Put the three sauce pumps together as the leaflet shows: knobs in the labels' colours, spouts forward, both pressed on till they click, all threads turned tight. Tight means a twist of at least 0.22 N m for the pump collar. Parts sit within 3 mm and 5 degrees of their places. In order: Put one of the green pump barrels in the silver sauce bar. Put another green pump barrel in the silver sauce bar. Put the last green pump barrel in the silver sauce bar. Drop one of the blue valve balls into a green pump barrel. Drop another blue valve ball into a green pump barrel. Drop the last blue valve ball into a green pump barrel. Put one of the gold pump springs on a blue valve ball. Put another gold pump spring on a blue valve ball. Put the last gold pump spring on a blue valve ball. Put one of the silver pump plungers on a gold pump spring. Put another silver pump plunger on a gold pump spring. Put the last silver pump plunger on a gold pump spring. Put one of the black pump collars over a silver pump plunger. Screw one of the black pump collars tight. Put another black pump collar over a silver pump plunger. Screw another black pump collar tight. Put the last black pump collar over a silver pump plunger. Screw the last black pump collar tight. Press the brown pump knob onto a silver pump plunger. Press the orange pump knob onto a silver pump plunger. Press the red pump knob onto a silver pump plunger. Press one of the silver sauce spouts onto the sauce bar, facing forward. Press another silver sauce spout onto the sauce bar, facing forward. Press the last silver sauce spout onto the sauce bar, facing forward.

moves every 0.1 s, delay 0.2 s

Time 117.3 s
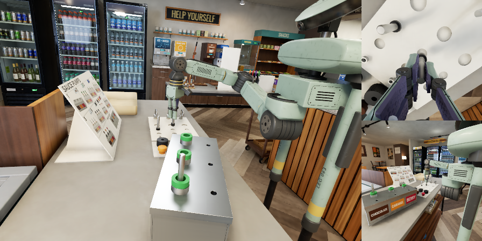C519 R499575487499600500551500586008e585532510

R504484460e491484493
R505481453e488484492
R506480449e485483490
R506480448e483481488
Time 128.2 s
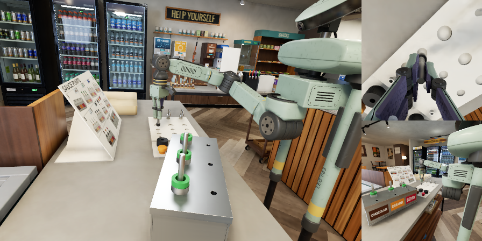C519 R481574480500600500550500587008e566531504

R517480453500488500500e495489494
R517481452499487499500e494489493
R517481453499487499500
R517480453499487499500
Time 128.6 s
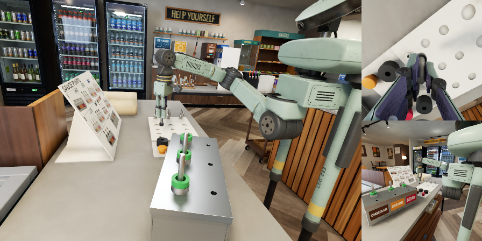C519 R488566462499600501537499593008e565526502

R518480452500487500500e487487488
R517480453500487500500e487485486
R518480452499487500500e485485484
R517480452499487499500e482486482
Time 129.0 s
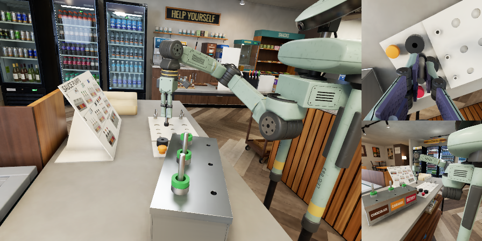C519 R495558442499600501518499598008e560521497

R517481453499487499500e481486480
R517480453500487499500
R517480453500488500500
R517481453499488500500
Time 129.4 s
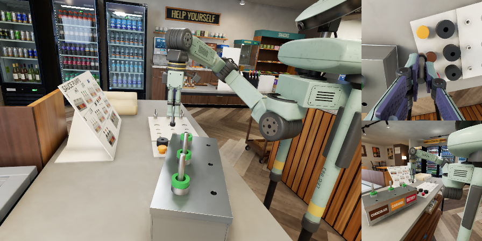C519 R502550421500600500499500600008e552514489

R517486454499488500500
R517490454499488500500e473499472
R514496462500492500500e475503476
R509501474500496499500e485501483
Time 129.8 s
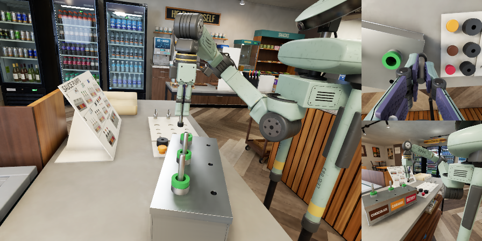C519 R508543401500600500481500598008e542511478

R505502486
R501500496499499500500
R500499500
hold
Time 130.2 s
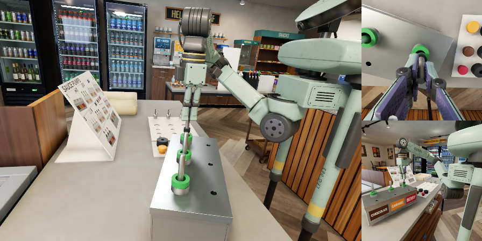C519 R512543391500600500476500597008e538511473

R500501500
R500502500
R499504501
R499506501
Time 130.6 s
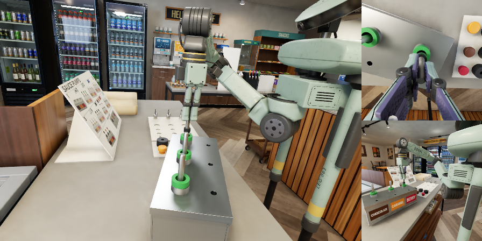C519 R512543392500600500475500597008e538511473

R500507500
R500507500
R500507500
hold
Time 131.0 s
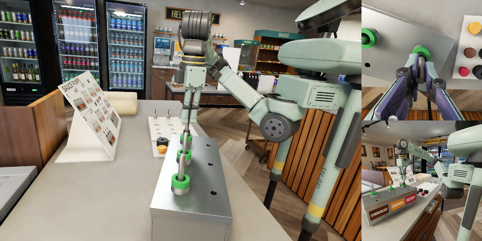C519 R512545392500600500475500597008e538512474

hold
hold
R500507500
R500514500500500501517
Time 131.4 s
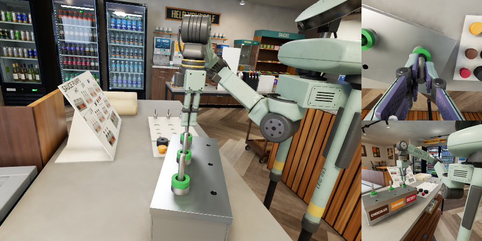C519 R512547392500600500475500597008e537513474

R500511500
R500504500
hold
hold
